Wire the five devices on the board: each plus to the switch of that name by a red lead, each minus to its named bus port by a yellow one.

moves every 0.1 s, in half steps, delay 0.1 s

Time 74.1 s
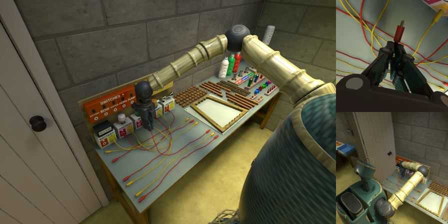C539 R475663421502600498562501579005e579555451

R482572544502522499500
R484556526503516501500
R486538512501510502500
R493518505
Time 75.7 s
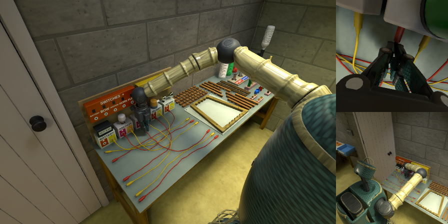C539 R466678433502600497574500568005e572569451

R485500517
hold
hold
hold
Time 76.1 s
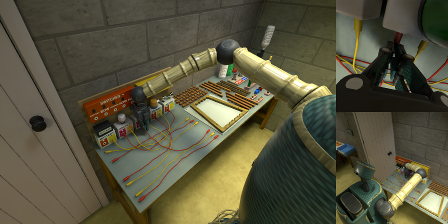C539 R466678434504600496574500567005e571570450

R495500506
R500500500
R502500499
hold
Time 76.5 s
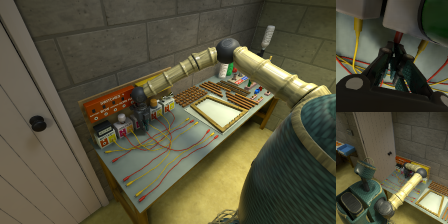C539 R466678434502600498574500567005e572569450

hold
R502498499500500500514
hold
hold
hold
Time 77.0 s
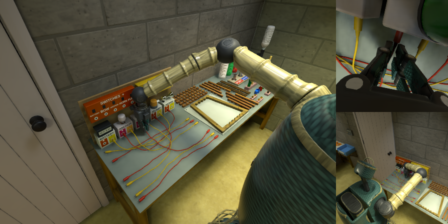C539 R466678434502600498574500568018e572569450

R504490495
R511472485e514476503
R534456486500508500500e534460511
R564450497500520500500e558450521
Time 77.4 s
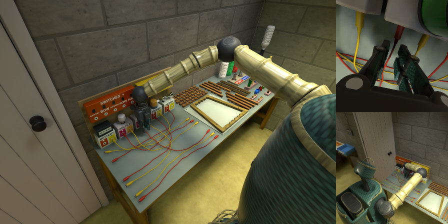C539 R467676432502600498574500567020e573566451

R593458511499534498500e581446529
R616470520499546498500e600446533
R629482515496554498500e608448530
R634490497496558498500e608448523
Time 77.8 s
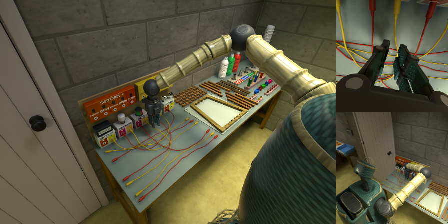C539 R486667434501600498587500549020e590555456

R636494482496558498500e603450516
R637498474496556498500e602452510
R636498472496554498500e601456506
R635498470496554498500e602458500
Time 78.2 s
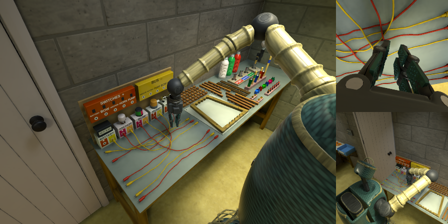C539 R514665432499600495600501509020e613543460

R635502470498556497500e600464497
R634510473498558497500e601470496
R621522482497556499500e590484496
R599538495497552499500e569500501
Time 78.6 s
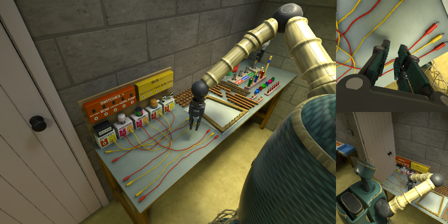C539 R543666426497600494595501468020e635535460

R567546505496542498500e541512506
R537542511499528498500e517518508
R517530510499516498500e505514507
Re499506503
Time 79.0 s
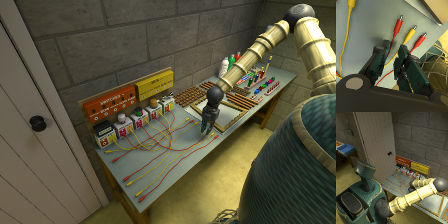C539 R559675427494600493580500440020e646537461

hold
hold
hold
R494512502
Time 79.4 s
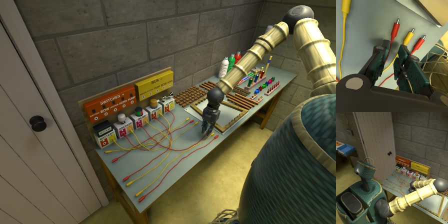C539 R559676427495600493578500438020e646538461

R489522505
R492528503
R496526501
R500522500501500502500e490516507
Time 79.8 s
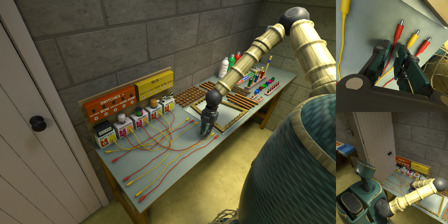C539 R558681428495600493579499438020e642540462

R502516499e495514506
R500510500e497506502
Re497502499
hold
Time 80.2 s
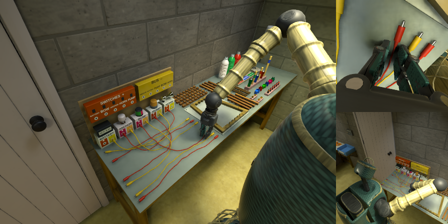C539 R558684428494600493579500438020e640542463

R500502500500500500490
R500502500500500500490
R500502500500500500490
R500500500500500500490
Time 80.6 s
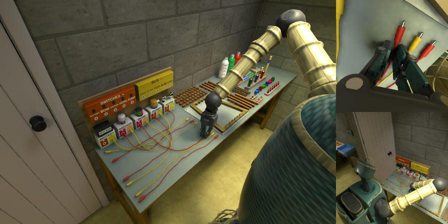C539 R558684428495600494579500438010e640542463

hold
hold
hold
hold
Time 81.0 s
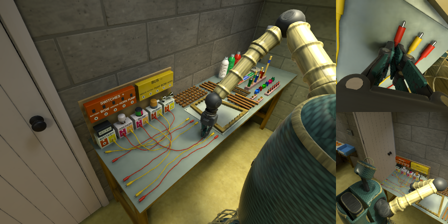C539 R558684428495600494579500438005e640542463

R497478495
R489456491500498500500e510476490
R465442485500490500500e492472488
R438440480499482498500e465474488
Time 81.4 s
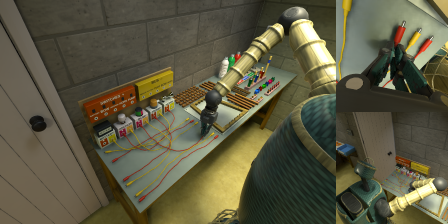C539 R556678427494600493579500439005e641539462

R408444476499472498500e436484488
R391450473500466500500e423492490
R384454473501462502500e413500490
R381456472499462503500e413506490
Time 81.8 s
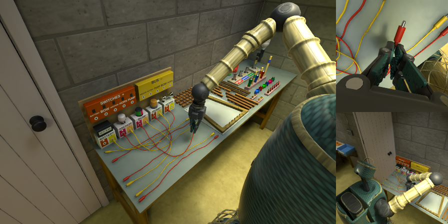C539 R536666421497600493591500458005e629535459

R381460472498462501500e414510489
R383460471498462501500e414512484
R383460471500462500500e413514482
R383456474501462502500e413516480
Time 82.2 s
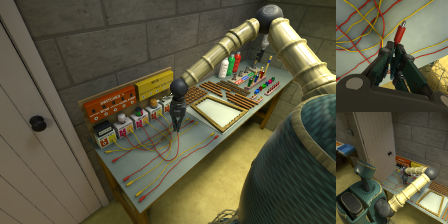C539 R511657415500600491599499486005e610537456

R383458474501462502500e414518477
R383460471499462503500e412520471
R383460471499462503500e411520466
R381458472501464502500e411522462
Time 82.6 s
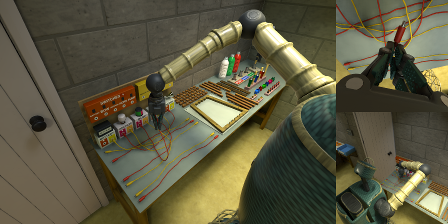C539 R486648409502600491599499515005e590541451

R381458472501464502500e410524458
R383460474501462502500e409526453
R382464480501460502500e406532448
R382470487501460502500e407536443
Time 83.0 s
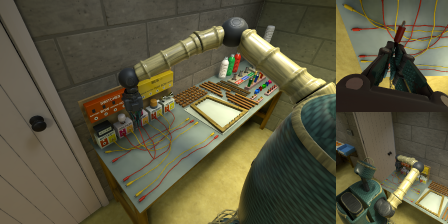C539 R460639403504600492591499542005e570546442

R393482496501464502500e418540445
R410492506501470502500e433538452
R436500513501478502500e451532464
R457502512502486503500
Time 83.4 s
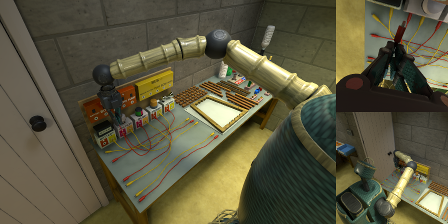C539 R438635402507600493577500564005e552555430

R480504509501492502500
hold
hold
hold
